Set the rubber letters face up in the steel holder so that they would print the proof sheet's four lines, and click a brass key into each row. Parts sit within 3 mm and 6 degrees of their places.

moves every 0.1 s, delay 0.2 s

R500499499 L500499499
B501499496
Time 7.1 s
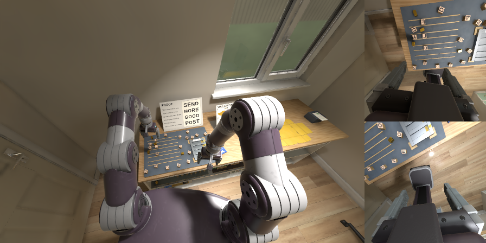C548 R532673321500600499600500492094e537551296 L440680372500600500600500492094e444571326

B505497486
B510493473
B515490459
R504501501 B519486447
B523484437
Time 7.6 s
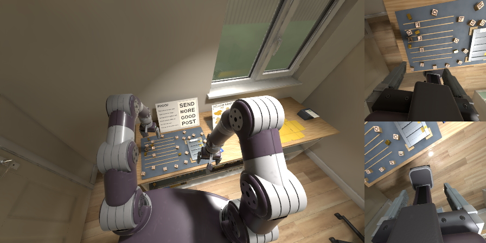C548 R533673322500600500600500492094e538551297 L441680373500600501600500492094e446571327

B525482430
B526481425
B526479423
L501498497 B526480423
B525481427
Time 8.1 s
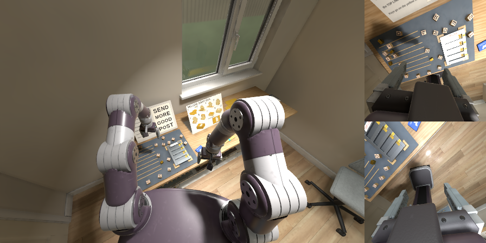C548 R533673321500600499600500492094e537551295 L441680372500600500600500492094e445571326

B524483434
B521485443
B516488453
B512492466
B507495480
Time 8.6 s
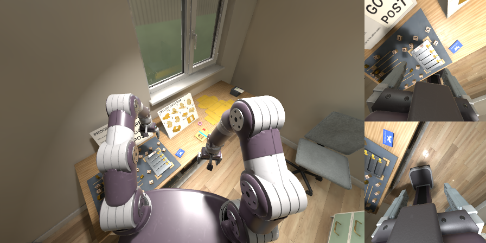C548 R532674320500600499600500492094e536551294 L440680372500600500600500492094e444570325

hold
hold
hold
hold
hold
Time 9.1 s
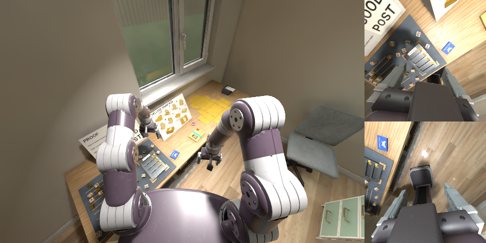C548 R533673321500600499600500492094e537551296 L440680372500600500600500492094e445571326

hold
hold
hold
hold
hold
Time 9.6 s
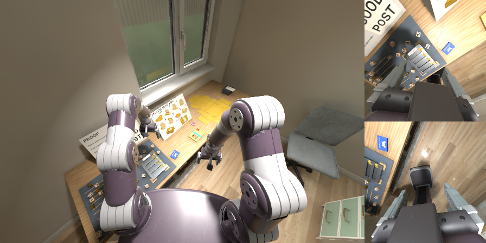C548 R532673321500600499600500492094e537551296 L440680372500600500600500492094e444571326

hold
R501502499 L501502499
R501507499e500508501 L501507499e500509501
R500514499e500516499 L500514499e500516500
R500520499e500522500 L500520498e500522500
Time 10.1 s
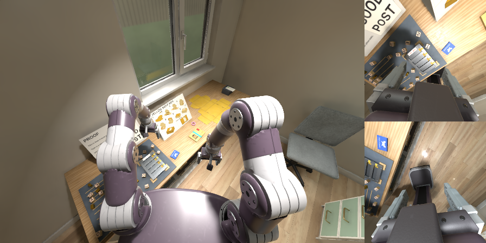C548 R533674321500600499600500492094e537552296 L440681373500600501600500492094e444571326

R500525499e499525503 L500524499e500525502
R501526499e499526505 L500526499e500526502
R501523499e500524502 L501523499e500524501
R500522499e500523501 L501522499e500523501
R500521498e500522501 L501521498e500522501
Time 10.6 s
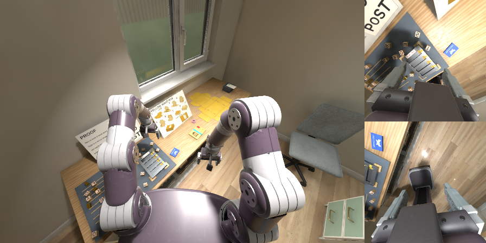C548 R533675321500600499600500492094e537552297 L440682373500600500600500492094e444572327

R500519498e500521500 L500519498e500521500
R501519499e500520499 L500518499e500520500
R501519499e500521500 L500519499e500521500
R500520499e500521501 L500520499e500522500
R500521499e500522501 L500520499e500522500
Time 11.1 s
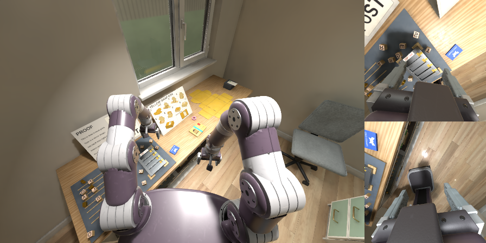C548 R533675321500600499600500492094e537552297 L440682372500600500600500492094e444572327

R500521499e500522500 L501520499e500522500
R501519499e501521499 L501519499e500521500
R501515499e501518496 L501515499e500519499
R500510499e501513496 L500510499e500513498
hold
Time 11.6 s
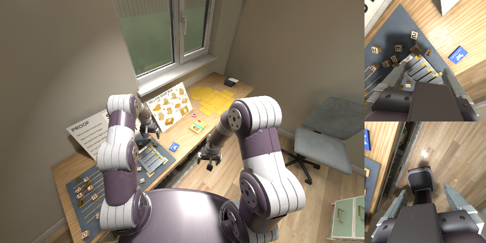C548 R533674321500600499600500492094e537552296 L440681372500600500600500492094e444571326

hold
hold
hold
hold
L495500494500498500460
L488501488500496500460
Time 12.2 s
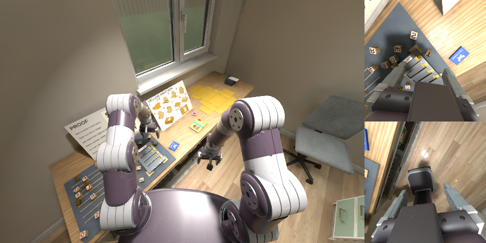C548 R532673321500600499600500492094e537551296 L440680373500600500600500492094e444571326

L476504480500492500460
L464509471499488500469
L454512464499485500500
L449513459500483500500
L447513457500483501500
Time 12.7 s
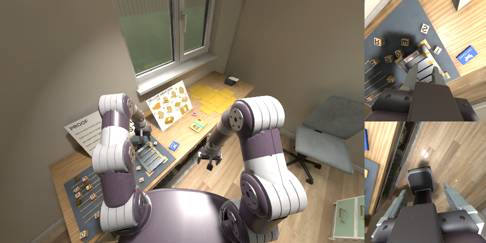C548 R532674321500600499600500492094e537551296 L428683363500600500600500506030e435569323

L446512456500482501500
L446512456500482501500
L446511457500482501500
L446511457499483501500
L446510457499483501500
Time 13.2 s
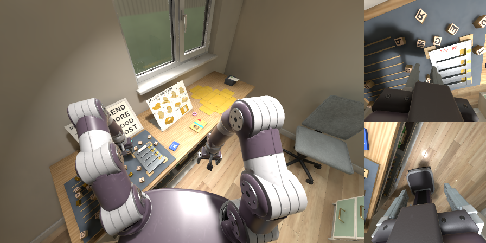C548 R532674321500600499600500492094e537551296 L400690342501600501593499537030e414571314

L446510456499482501500
L446509457500482501500
L446508457500482501500
L445507457499482501500
L445506457499482501500
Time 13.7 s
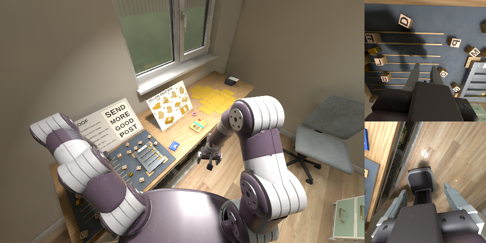C548 R533674321500600499600500492094e537551296 L372696320501600501577499564030e395577299

L447506457499482501500
L451505461499484501500
L458504466499487501500
L469503476500490502500
L481503485500494502500
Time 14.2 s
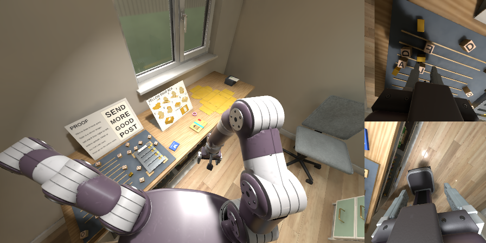C548 R533674321500600499600500492094e537552297 L345699299501600500553499585030e382586284

L492501493500497501500
L498499497
L500499499
hold
L500500500
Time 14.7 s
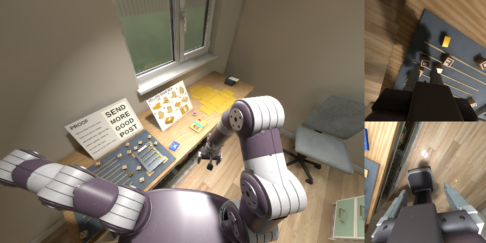C548 R533674321500600499600500492094e537552296 L338701293500600500546500589030e380588281

L498505502500501500500
L497511503
L498514502
L500513501
L501509500
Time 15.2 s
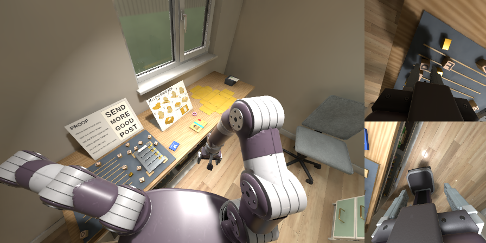C548 R533674321500600499600500492094e537552296 L337705294500600500547500588030e378593282

L501504500500500501482
L501500499
hold
hold
L501497500
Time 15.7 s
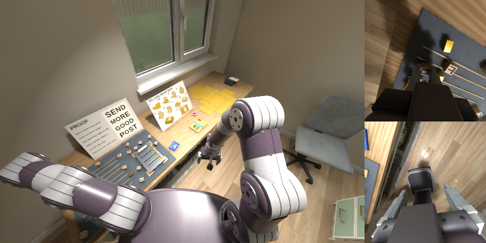C548 R533674321500600499600500492094e537552296 L337708294500600500547500588023e378595282

L501487500
L502475500
L506470503500498500500
L513473508500494499500
L526482517500489499500
L538491525500484500500
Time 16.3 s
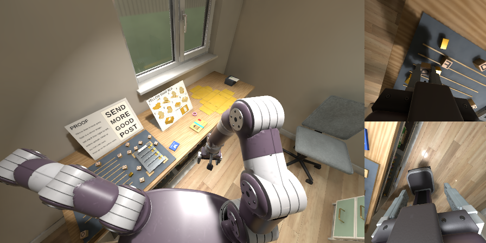C548 R533674321500600499600500492094e537552297 L339698295499600500545500589023e381585283

L547495533500479500500
L554496537500476499500
L557497539500475499500
L557497539500475499500
L557498539500475499500
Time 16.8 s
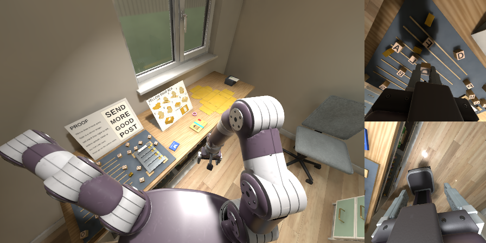C548 R533674321500600499600500492094e537552296 L360694311499600500512501599023e393576295

L557499539501474500500
L557500540501474500500
L557501539501475499500
L557502539500475499500
L556502539501475500500
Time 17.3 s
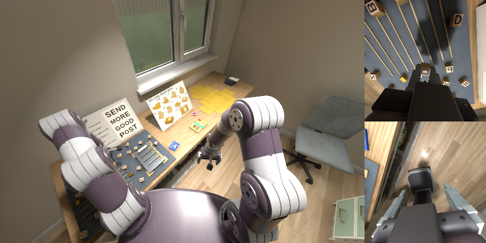C548 R533674321500600499600500492094e537552296 L390694332499600499467500594023e411573312

L551503536501477500500
L544503530501480499500
L532504522501486499500
L520504514501491499500
L510503506
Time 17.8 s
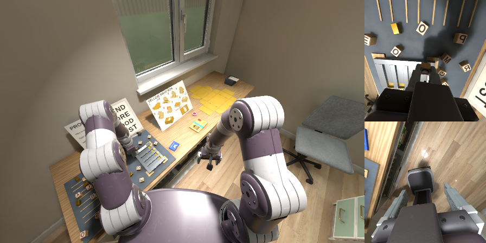C548 R532674321500600499600500492094e537551296 L415696350500600499433500574023e427576323

L503502501500498500500
hold
hold
L501499500
hold
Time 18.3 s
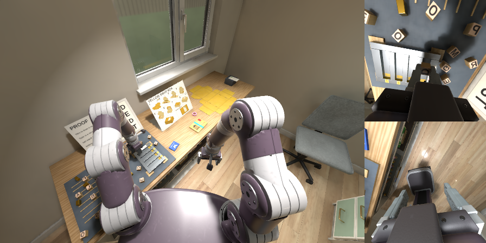C548 R532674321500600499600500492094e537551296 L418697352500600499429501570023e428577324

hold
hold
L501498498
hold
hold
hold
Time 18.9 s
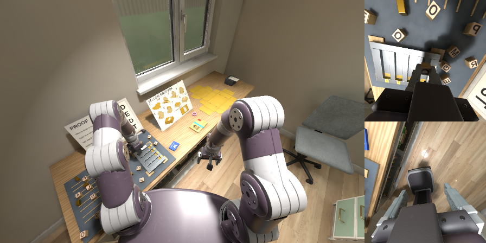C548 R532674321500600499600500492094e537551296 L419697352500600499429500570023e428577324

L500500499
L499502499
L498504499
L498505499
L499505499
L500504500
L500504500
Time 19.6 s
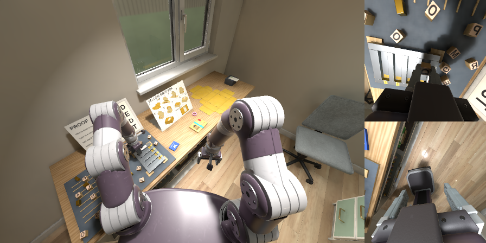C548 R532674321500600499600500492094e537551296 L418699352500600499429501570023e427579325

L500505499
L500505498501500500500
L500504498
L500504499
L500505499
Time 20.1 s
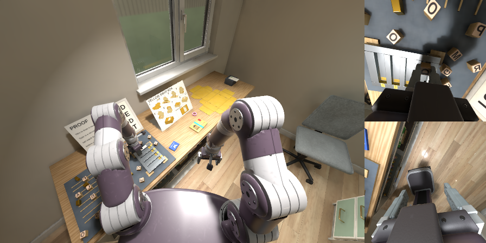C548 R532674321500600499600500492094e537551296 L417703352500600500429500570023e427581326

L499505498
L499504497
L500503498
hold
hold
